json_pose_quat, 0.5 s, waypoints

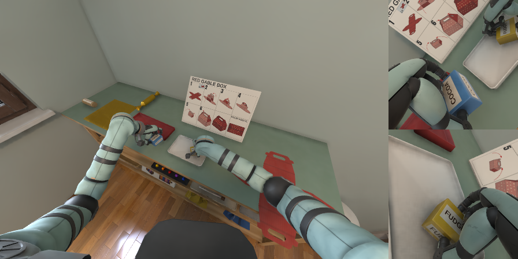R 513 31 14, 1 0 -100, 95 31 1, 27, tips 14 12 91, 14 64 91, 5 39 58. L 491 233 122, 1 1 -100, -86 51 0, 33, tips 12 -10 91, 13 -72 97, 5 -38 53. Base. Head 4 44. Camera 103 7 626, 68 6 -73, 8 -100 0
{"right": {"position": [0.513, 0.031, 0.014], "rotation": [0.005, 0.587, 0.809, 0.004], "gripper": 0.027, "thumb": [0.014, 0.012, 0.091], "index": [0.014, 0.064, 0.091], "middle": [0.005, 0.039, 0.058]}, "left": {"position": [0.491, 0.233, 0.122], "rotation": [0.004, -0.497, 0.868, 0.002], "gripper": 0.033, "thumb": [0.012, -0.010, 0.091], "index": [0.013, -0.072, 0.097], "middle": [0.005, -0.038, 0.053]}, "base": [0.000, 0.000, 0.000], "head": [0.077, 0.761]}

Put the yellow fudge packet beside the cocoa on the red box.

{"right": {"position": [0.513, 0.029, 0.047], "rotation": [0.002, 0.588, 0.809, 0.002], "gripper": 0.012, "thumb": [0.014, 0.019, 0.090], "index": [0.014, 0.060, 0.090], "middle": [0.005, 0.039, 0.055]}, "left": {"position": [0.492, 0.233, 0.122], "gripper": 0.018, "thumb": [0.012, -0.016, 0.091], "index": [0.014, -0.065, 0.097]}}
